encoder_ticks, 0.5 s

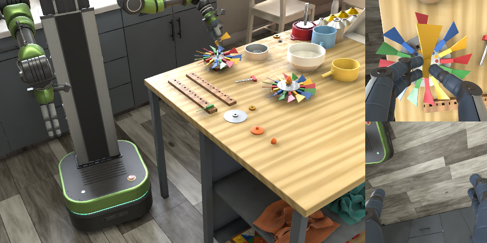R joints -4 55 20 3 -115 5, 659 -171 1046, 0 0 -100, 100 0 0, 126, tips 0 -75 146, 12 74 147, -12 74 147. L joints 96 2 88 44 -79 76, 114 680 954, 1 29 -96, 100 5 3, 7, tips 0 13 145, 12 -12 146, -12 -12 147. Torso joints 837. Base. Camera 1911 -129 1810, -78 26 -56, 35 93 -6
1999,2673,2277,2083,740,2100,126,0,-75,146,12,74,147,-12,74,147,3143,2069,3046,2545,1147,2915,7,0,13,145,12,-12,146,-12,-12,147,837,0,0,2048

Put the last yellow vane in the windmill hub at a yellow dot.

1999,2676,2272,2082,742,2101,126,0,-75,146,12,74,147,-12,74,147,3151,2199,2805,2515,1343,3204,0,0,5,142,12,-6,144,-12,-5,144,837,0,0,2048
